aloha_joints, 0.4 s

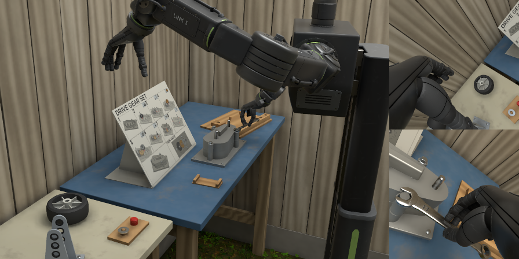R joints 92 108 -146 119 -7 -35 106, 275 -479 95, 5 1 -100, 87 -49 4, 8, tips 12 29 104, 20 50 105, 6 50 106, -9 36 47, -18 35 42. L joints 127 70 -105 100 103 -71 5, 512 317 504, 0 0 -100, -90 43 0, 81, tips 13 10 103, 18 -89 104, 3 -90 105, -11 -90 102, -24 -88 86. Torso joints 873. Base. Camera 148 1357 782, 18 -91 -37, -98 -20 2
[2.221, 1.229, -1.834, 1.753, 1.792, -1.231, 0.095, 1.00, 0.013, 0.010, 0.103, 0.018, -0.089, 0.104, 0.003, -0.090, 0.105, -0.011, -0.090, 0.102, -0.024, -0.088, 0.086, 1.599, 1.890, -2.557, 2.079, -0.123, -0.618, 1.846, 0.10, 0.012, 0.029, 0.104, 0.020, 0.050, 0.105, 0.006, 0.050, 0.106, -0.009, 0.036, 0.047, -0.018, 0.035, 0.042, 0.873, 0.000, 0.000, 0.000]

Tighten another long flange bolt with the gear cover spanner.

[2.221, 1.231, -1.834, 1.754, 1.792, -1.231, 0.094, 1.00, 0.013, 0.010, 0.103, 0.018, -0.089, 0.104, 0.003, -0.090, 0.105, -0.011, -0.090, 0.102, -0.024, -0.088, 0.086, 1.562, 1.867, -2.551, 2.114, -0.137, -0.707, 1.942, 0.00, 0.014, 0.046, 0.098, 0.018, 0.042, 0.102, 0.005, 0.040, 0.101, -0.009, 0.035, 0.048, -0.018, 0.035, 0.042, 0.873, 0.000, 0.000, 0.000]
